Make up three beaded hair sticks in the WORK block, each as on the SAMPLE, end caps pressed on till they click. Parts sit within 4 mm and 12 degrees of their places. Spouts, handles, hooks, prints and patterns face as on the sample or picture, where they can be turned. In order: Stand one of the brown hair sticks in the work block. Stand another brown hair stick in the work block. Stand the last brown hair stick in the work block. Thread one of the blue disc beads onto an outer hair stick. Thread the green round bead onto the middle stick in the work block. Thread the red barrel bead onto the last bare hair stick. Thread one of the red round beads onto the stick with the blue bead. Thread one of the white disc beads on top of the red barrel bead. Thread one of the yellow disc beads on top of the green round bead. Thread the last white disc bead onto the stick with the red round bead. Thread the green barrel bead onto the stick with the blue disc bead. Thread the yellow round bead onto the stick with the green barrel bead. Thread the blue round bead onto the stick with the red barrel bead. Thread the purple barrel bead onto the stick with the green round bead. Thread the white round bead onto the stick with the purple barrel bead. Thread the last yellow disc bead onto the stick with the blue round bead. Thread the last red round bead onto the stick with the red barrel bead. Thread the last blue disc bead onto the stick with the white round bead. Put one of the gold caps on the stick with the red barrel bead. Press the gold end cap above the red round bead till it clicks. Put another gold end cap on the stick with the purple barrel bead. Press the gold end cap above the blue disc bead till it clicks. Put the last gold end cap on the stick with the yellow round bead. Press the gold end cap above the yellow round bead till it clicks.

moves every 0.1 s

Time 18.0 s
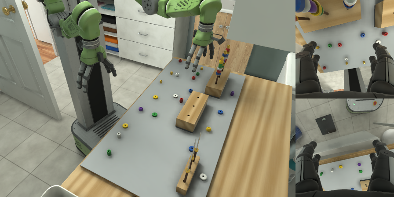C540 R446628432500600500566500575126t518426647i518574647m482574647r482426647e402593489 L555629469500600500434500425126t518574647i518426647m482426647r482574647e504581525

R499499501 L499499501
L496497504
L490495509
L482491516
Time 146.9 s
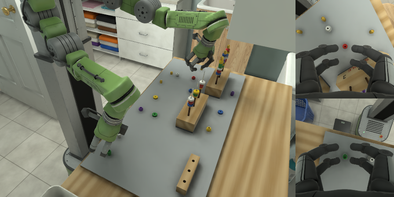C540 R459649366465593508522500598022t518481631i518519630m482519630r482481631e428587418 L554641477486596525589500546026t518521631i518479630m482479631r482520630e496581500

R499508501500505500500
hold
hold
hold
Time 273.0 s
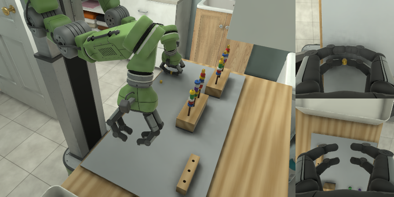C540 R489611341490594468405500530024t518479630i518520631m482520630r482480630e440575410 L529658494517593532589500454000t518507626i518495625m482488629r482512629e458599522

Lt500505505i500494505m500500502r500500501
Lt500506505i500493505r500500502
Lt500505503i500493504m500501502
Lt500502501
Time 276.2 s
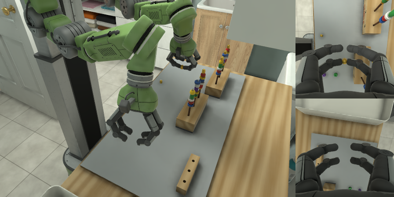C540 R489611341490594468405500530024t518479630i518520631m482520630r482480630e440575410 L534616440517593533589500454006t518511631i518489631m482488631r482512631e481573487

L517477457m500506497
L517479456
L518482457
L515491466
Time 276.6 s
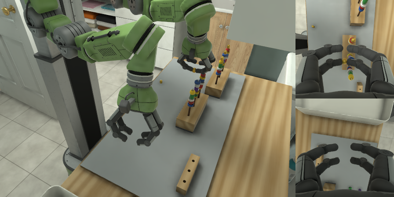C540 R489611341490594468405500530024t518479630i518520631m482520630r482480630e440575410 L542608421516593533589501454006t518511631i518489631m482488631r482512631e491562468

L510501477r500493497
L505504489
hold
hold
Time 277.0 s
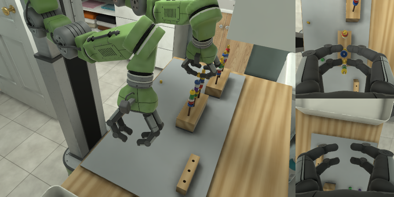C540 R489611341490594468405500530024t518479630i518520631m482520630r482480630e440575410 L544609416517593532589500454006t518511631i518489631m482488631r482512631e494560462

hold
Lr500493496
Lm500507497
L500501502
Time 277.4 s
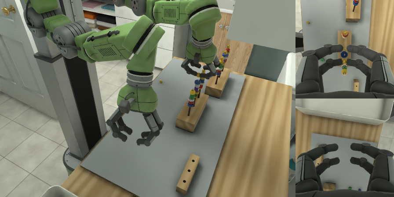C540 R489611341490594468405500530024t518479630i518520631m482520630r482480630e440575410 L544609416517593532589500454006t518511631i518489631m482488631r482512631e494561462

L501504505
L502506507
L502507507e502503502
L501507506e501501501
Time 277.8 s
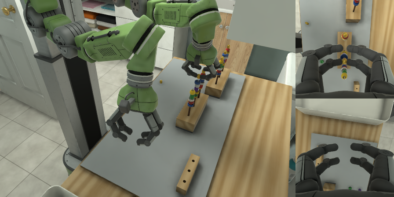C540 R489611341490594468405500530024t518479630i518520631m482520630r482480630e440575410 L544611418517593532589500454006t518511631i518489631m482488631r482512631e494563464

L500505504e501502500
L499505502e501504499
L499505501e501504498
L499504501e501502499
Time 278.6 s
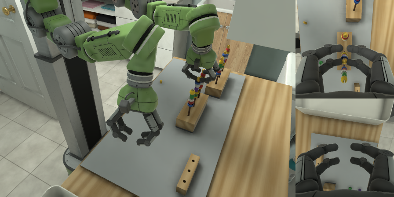C540 R489611341490594468405500530024t518479630i518520631m482520630r482480630e440575410 L545615418517593532589500454006t518511631i518489631m482488631r482512631e494564464

hold
Lm500508496
L499499502
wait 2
Lt500502500i500498500m500506496r500494497
Lt500505500i500495500m500502496r500499497
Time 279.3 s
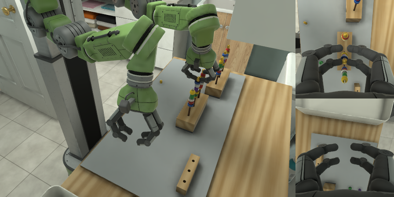C540 R489611341490594468405500530024t518479630i518520631m482520630r482480630e440575410 L545615418517593532589500454009t518512631i518488631m482488631r482512631e494564464

Lt500505500m500501496
Lm500501497r500500497
Lm500500499r500500499
Lm500499500r500501500
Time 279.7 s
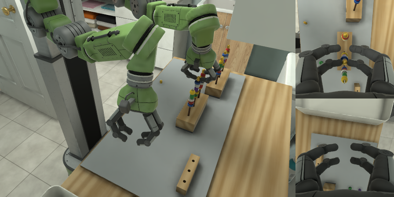C540 R489611341490594468405500530024t518479630i518520631m482520630r482480630e440575410 L545615418517593532589500454017t518517631i518484631m482487628r482514629e494564464

hold
Lm500499501r500501501
Lm500498501r500501501
Lm500498502r500502502
Lm500498502
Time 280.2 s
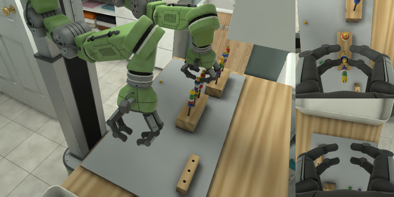C540 R489611341490594468405500530024t518479630i518520631m482520630r482480630e440575410 L545615418517593532589500454017t518517631i518484631m482485630r482515630e494564464

L499498502
L499495502499500501500
L500491503498500501500
L500492503496500502500
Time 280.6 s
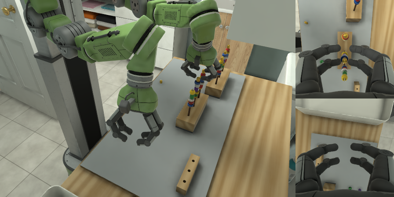C540 R489611341490594468405500530024t518479630i518520631m482520630r482480630e440575410 L545612418516594530589500454017t518517631i518484631m482484631r482516631e494564465

L500495503494500503500
L500497503493500504500
L500497502493500504500
L500497502493499504500e503502506
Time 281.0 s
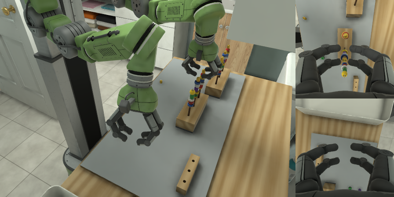C540 R489611341490594468405500530024t518479630i518520631m482520630r482480630e440575410 L545611419510597520589500454017t518517631i518484631m482484631r482516631e495565468

L499497502493500504500
L499498502493500504500
Re501501499 L500498502493500503500e503502508
L500497502493500503500
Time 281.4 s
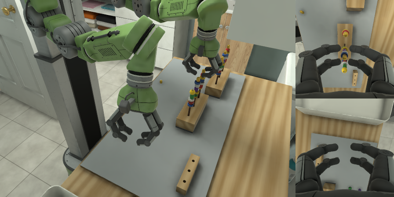C540 R489611341490594468405500530024t518479630i518520631m482520630r482480630e440575410 L545611418506599511589500454017t518517631i518484631m482484631r482516631e496566472

L500497502493500504500
L499498502493500504500
L499498502494500503500
L500499502496500502500
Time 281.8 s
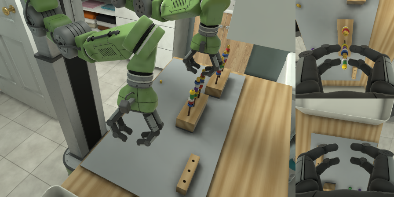C540 R489611341490594468405500530024t518479630i518520631m482520630r482480630e440575410 L544610418500600500589500454017t518517631i518484631m482484631r482516631e497568475

hold
L499499501
hold
Lt500498500i500502500m500502500r500498500
L499500501t500494500i500505500m500505500r500495500
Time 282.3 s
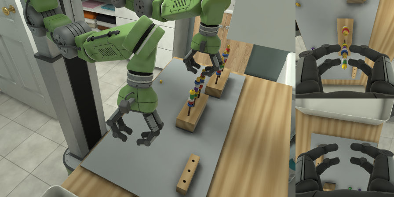C540 R489611341490594468405500530024t518479630i518520631m482520630r482480630e440575410 L544610418500600500589500454015t518515631i518485631m482485631r482515631e497569476

L499500500i500505500m500505500r500495500
L499501500t500496500i500505500m500505500r500495500
L499502501t500497500i500505500m500505500r500495500
L499502502t500497500i500505500m500505500r500495500
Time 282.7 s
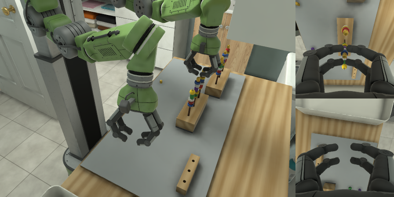C540 R489611341490594468405500530024t518479630i518520631m482520630r482480630e440575410 L544611418500600500589500454003t518510631i518491631m482491631r482509631e497569475

L500502502t500496500i500505500m500505500r500495500
L500502502t500496500i500504500m500504500r500496500
L499502502t500498500i500501499m500501499r500499499
L499505501t500498498i500505497m500506497r500494497
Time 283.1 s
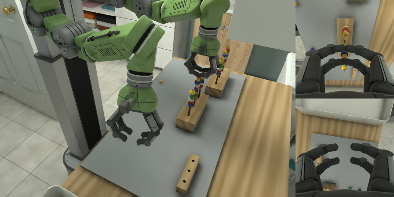C540 R489611341490594468405500530024t518479630i518520631m482520630r482480630e440575410 L544612418500600500589500454000t518507631i518493631m482493631r482507631e497570476

L499508501t500498498m500505497r500495497
L499508501
L499509502
L500511503m500504499r500496499
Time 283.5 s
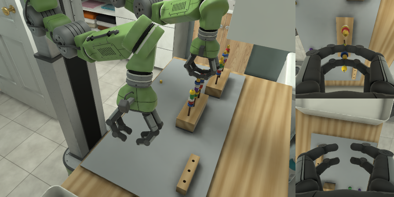C540 R488611341490594468405500530024t518479630i518520631m482520630r482480630e440575410 L544614417500600499589499454000t518507630i518494631m482494629r482506629e497571476

L500513503
L499513503r500496500
Lt500499499m500503501
Lr500496501
Li500503498
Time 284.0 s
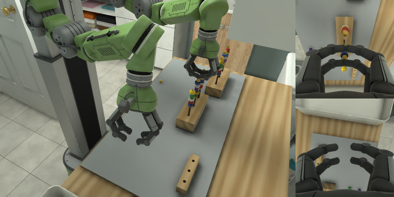C540 R488611341490594468405500530024t518479630i518520631m482520630r482480630e440575410 L544614417500600498589499454000t518507630i518495631m482494628r482506628e497572476

L499512503i500503498r500497501
L499513503
L499515503
L499517504
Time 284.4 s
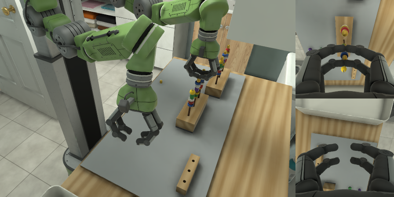C540 R488611341490594468405500530024t518479630i518520631m482520630r482480630e440575410 L545615417500600497589498454000t518507630i518495631m482494627r482507627e497572476

L499518504
L499519504t500499499
L498521504
hold
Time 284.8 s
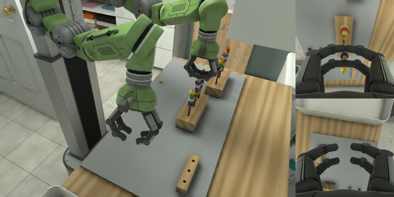C540 R488610341490594468405500530024t518479630i518520631m482520630r482480630e440575410 L545615417501600496589498454000t518508630i518495630m482494625r482507625e497573476

hold
Lr500496504
Li500502498
hold
L499516504
L499510504
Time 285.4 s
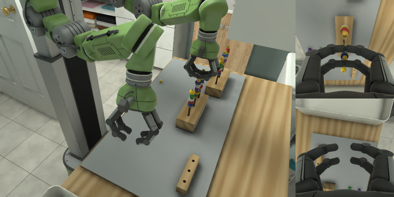C540 R488610341490594468405500530024t518479630i518520631m482520630r482480630e440575410 L545615417500600497589498454000t518508630i518495630m482494626r482507626e497573476

L499504503
L498499503
L498497503
L498498503m500503500
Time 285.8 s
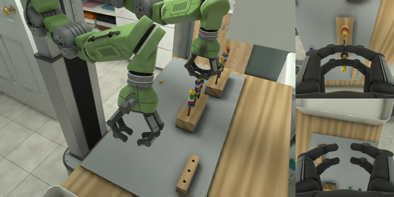C540 R489611341490594468405500530024t518479630i518520631m482520630r482480630e440575410 L545614417499600499589500454000t518508630i518495630m482494630r482506630e497571476

L498498503
Lr500497499
L499498501
L500497501m500503498
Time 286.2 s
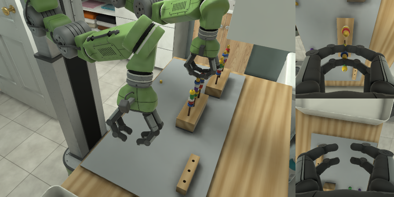C540 R489611341490594468405500530024t518479630i518520631m482520630r482480630e440575410 L544613418500600500589500454000t518508630i518495630m482494630r482506630e497571476

L500497501
L500497502r500497498
L499496502t500501500i500500499m500500499r500500499
L499495502t500505500i500494500m500494500r500506500
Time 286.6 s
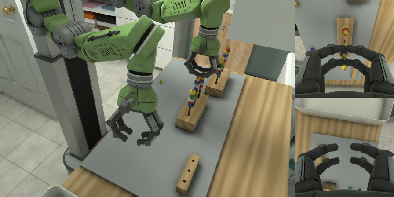C540 R489611341490594468405500530024t518479630i518520631m482520630r482480630e440575410 L544612418500600500589500454000t518508630i518494630m482493630r482507630e497570476

L499495501t500509501i500489501m500489501r500511501
L500494501i500490501m500490501r500510501
Lt500504500r500506500
Lm500498500
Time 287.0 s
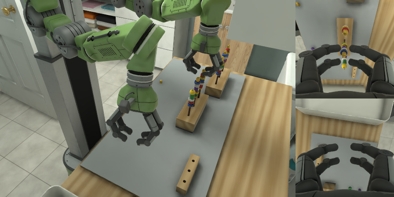C540 R489611341490594468405500530024t518479630i518520631m482520630r482480630e440575410 L544610418500600500589500454016t518516631i518484631m482483631r482517631e497569475

L499500502
Lr500499500
L499499502
Lm500501500
L499500501t500498500i500502500m500502500r500499500
L496502496t500495500i500505500m500505500r500495500
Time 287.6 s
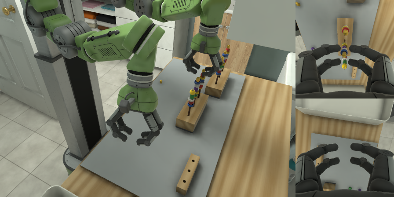C540 R489611341490594468405500530024t518479630i518520631m482520630r482480630e440575410 L544610417500600500589500454015t518516630i518484631m482484631r482516630e497569475

L492505489i500505500m500505500
L493505491500512499500t500496500i500505500m500505500r500495500
L496501497500526499500t500497500m500504500r500496500
L498499501500533500500t500497498i500507496m500507496r500493497
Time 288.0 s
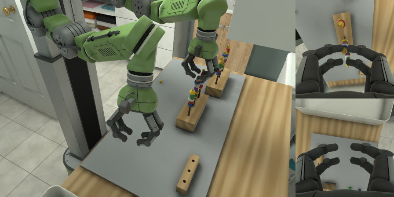C540 R489611341490594468405500530024t518479630i518520631m482520630r482480630e440575410 L542612414500600500574500433004t518510630i518490631m482490631r482510630e496569473

L500499502500533500500t500501500i500501500m500501500r500499500
L501504503500523500500t500499499i500504498m500504498r500497498
L501510503t500500501i500498501m500498501r500502501
L501512503i500498501m500498501
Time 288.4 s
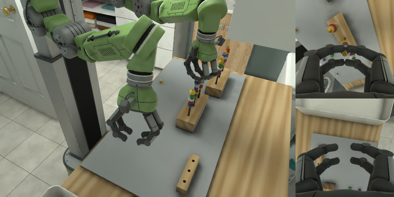C540 R489611341490594468405500530024t518479630i518520631m482520630r482480630e440575410 L542615414500600500554500416001t518510630i518492629m482492630r482508630e496568474

L501509503
L502505503r500501501
L502502503
L502499503
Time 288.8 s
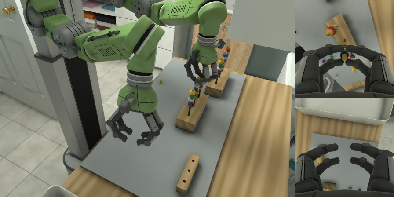C540 R489611341490594468405500530024t518479630i518520631m482520630r482480630e440575410 L544617415500600500554500416003t518510630i518491630m482491630r482510631e496570474

L503499503
L504499503
L504499504
hold
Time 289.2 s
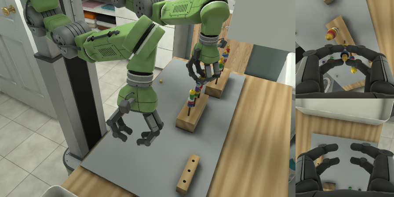C540 R489611341490594468405500530024t518479630i518520631m482520630r482480630e440575410 L545617416500600500554500416003t518510630i518491630m482491630r482510631e497569474

hold
L496499499
L492499497
L492499497
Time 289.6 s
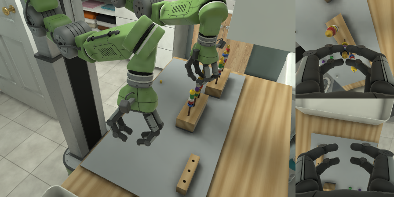C540 R489611341490594468405500530024t518479630i518520631m482520630r482480630e440575410 L543617415500600500554500416003t518510630i518491630m482491630r482510631e497570474

L494499498
L496499499
L497500500
L497500500
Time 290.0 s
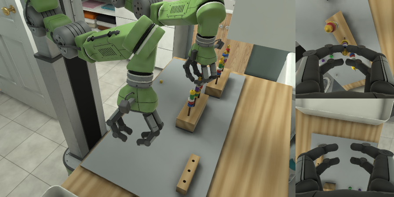C540 R489611341490594468405500530024t518479630i518520631m482520630r482480630e440575410 L542617414500600500554500416003t518510630i518491630m482491630r482510631e496570474

L497499500
L497499500
hold
L498499501
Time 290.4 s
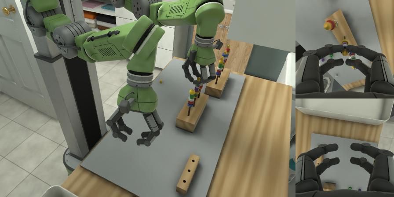C540 R489611341490594468405500530024t518479630i518520631m482520630r482480630e440575410 L541617413500600500554500416003t518510630i518491630m482491630r482510631e495570473

hold
L501498503
L503497504t500502500i500498500m500498500r500502500
L502493503t500506500i500493500m500493500r500506500
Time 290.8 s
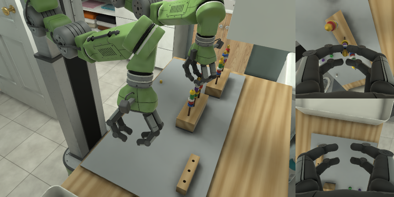C540 R489611341490594468405500530024t518479630i518520631m482520630r482480630e440575410 L542616414500600500554500416006t518511630i518489630m482489630r482511631e496570474

L501488503i500494500m500494500r500506500
L507485507
L514486511
L512491509
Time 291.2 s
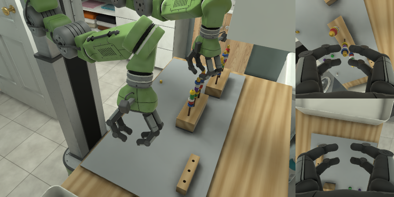C540 R489611341490594468405500530024t518479630i518520631m482520630r482480630e440575410 L546610416500600500554500416015t518516630i518484630m482484631r482516631e497566474

L506496505
hold
hold
hold
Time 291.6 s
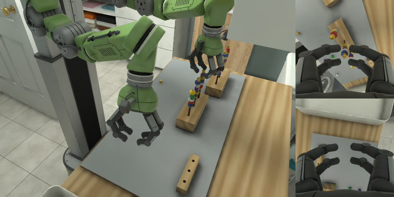C540 R489611341490594468405500530024t518479630i518520631m482520630r482480630e440575410 L547610416500600500554500416016t518516630i518484630m482484631r482516631e498565474

L495494507500499499500t500502500i500498500m500498500r500502500
L492490515501497498500
L485494527502494498500
L479501538502492497500
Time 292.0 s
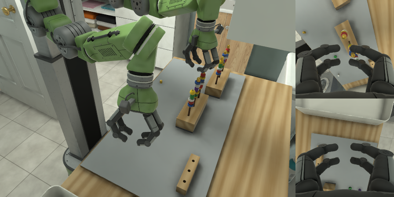C540 R489611341490594468405500530024t518479630i518520631m482520630r482480630e440575410 L542608424503600502559500420019t518518630i518482630m482483631r482518631e494566479

L477508544503492496500
L477513544504492497500
L477518542504491497500
L478522540505491497500
